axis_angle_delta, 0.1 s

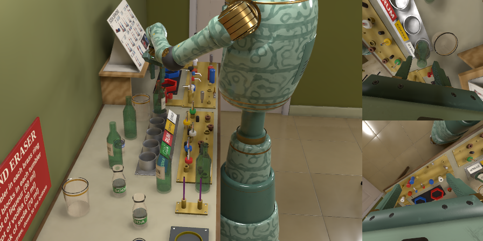R 256 -418 353, -1 1 -100, -1 100 1, 110. L 458 -27 212, 0 0 -100, 95 -30 0, 49. Base. Camera -374 1547 1011, 36 -79 -50, -91 -42 1

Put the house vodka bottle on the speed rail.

right position: 0.0 0.0 0.0
left position: 1.0 3.7 2.4; rotation: 0.01 0.00 1.00 8.2
